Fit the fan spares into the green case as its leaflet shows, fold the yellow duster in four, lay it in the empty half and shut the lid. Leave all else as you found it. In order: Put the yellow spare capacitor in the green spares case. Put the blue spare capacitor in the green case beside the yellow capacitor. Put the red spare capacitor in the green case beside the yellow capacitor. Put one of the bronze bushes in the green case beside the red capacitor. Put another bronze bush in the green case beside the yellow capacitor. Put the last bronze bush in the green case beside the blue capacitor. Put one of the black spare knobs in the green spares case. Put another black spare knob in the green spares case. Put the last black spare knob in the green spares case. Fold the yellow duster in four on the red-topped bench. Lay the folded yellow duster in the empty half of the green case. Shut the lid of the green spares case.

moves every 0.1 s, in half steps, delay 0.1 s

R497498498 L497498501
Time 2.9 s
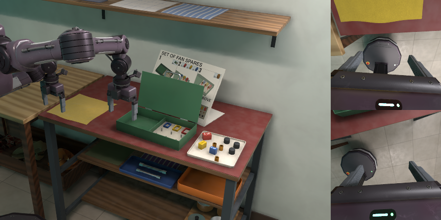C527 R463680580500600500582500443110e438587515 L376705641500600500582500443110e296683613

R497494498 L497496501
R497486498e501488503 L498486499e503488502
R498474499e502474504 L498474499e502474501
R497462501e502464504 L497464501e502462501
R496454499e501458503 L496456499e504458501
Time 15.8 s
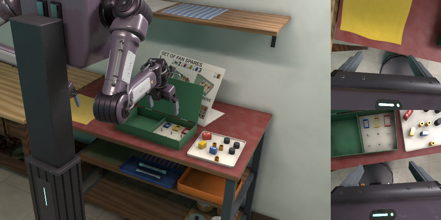C527 R505678590515596525585500448110e466625491 L393698640512593534594500467110e320603579

hold
hold
R514500498499508502460
R533502500499518502460
R548502499496526502460
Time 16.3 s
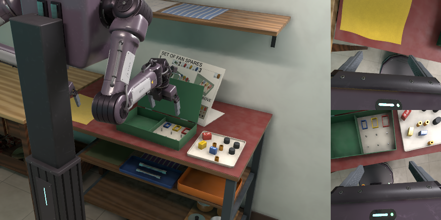C527 R508678590516596524582501442110e464626494 L393698640512593534594500467110e320603579

R561502499496530502500
R566504499496534505460
R566504499496536505466
R566502499495536504500
R567502498495534504500
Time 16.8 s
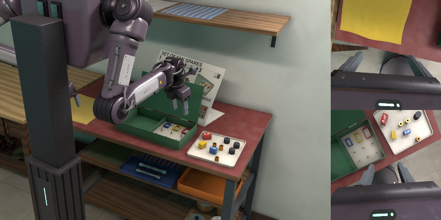C527 R526679590518597514559501419051e465634508 L393698641512593534594500467110e320603579

R567502498496534505500
R567502498498536503500
R564502498498534503500
R558502499499532504500
R544500498499524504500
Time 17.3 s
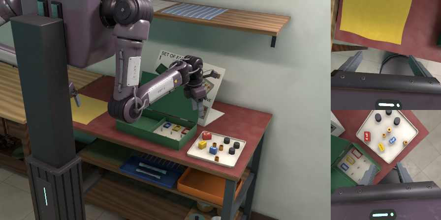C527 R543680590517598506530500405051e474639521 L393698641512593534594500467110e320603579

R530500497499516502500
hold
R504498498500502500500
hold
hold
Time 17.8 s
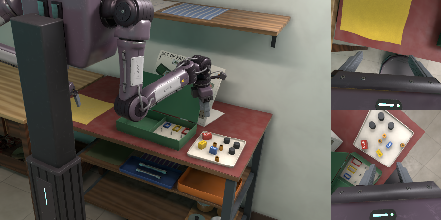C527 R548680590516599504523500403051e477639524 L393698640512593534594500467110e320603579

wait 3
R498498496
hold
R500500497
hold
hold
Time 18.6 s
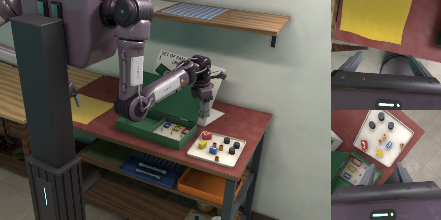C527 R547680590516599504523500403051e477639523 L393698640512593534594500467110e320603579

R502512501500494497493
R501528506501486496500
R501544508502480494500
R503554512503476492500
R505560516504472491500
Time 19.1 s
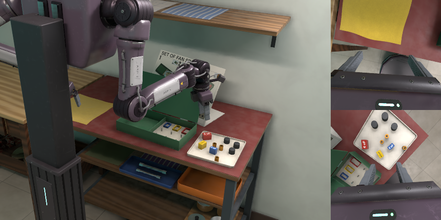C527 R548687592519598506534500406044e476639523 L393698640512593534594500467110e320603579

R507560518504470491500
R505562516506470492500
R505562516507470490500
R504558515506472492500
R502550514505474494500
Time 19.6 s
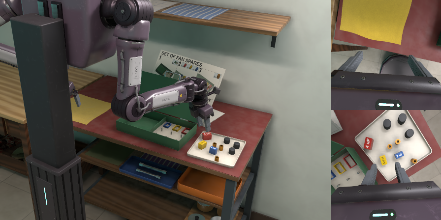C527 R550705597524596517559500419044e475639523 L393698641512593534594500467110e320603579

R502538511506480495500
R501526506505486496500
R502512501
R501502498
hold
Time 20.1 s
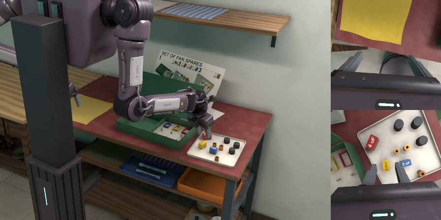C527 R550713600524594523569500428044e476639524 L393698640512593534594500467110e320603579

hold
R497514498
R497530498500498500500
R497540498
R498540499
